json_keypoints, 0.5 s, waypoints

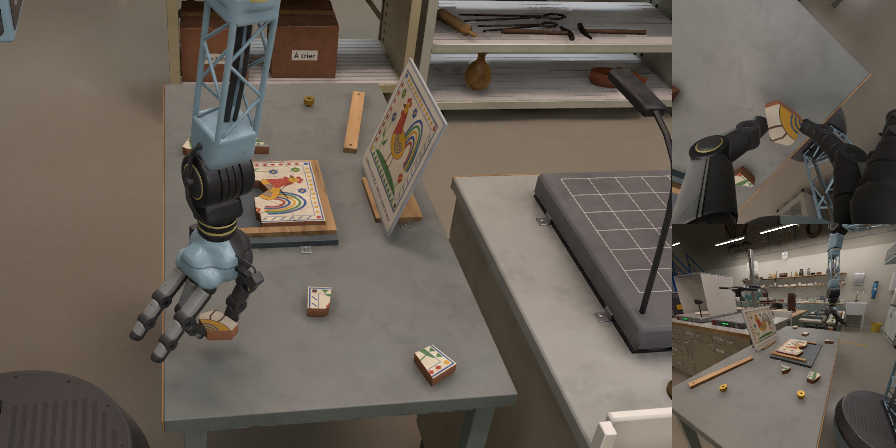R 435 -245 77, -3 -1 -100, -86 -51 3, 40, tips 0 -33 176, 30 127 155, 0 31 179, -30 126 155. Base. Camera 350 -1277 1013, 21 79 -58, 98 -21 7
{"arm": {"points": [438.2, -242.9, 196.6, 461.0, -229.3, 75.8, 409.2, -259.8, 77.5], "thumb": [0.0, -32.8, 176.1], "index": [30.3, 126.5, 155.0], "middle": [0.0, 30.7, 178.6], "ring": [-30.3, 126.4, 155.2]}, "base": [0.0, 0.0, 0.000]}

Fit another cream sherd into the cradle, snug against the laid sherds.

{"arm": {"points": [457.7, -109.4, 213.5, 464.9, -92.5, 92.8, 445.7, -133.3, 94.4], "thumb": [0.0, -29.7, 175.3], "index": [30.3, 126.6, 155.0], "middle": [0.0, 25.4, 177.5], "ring": [-30.3, 126.5, 155.1]}}
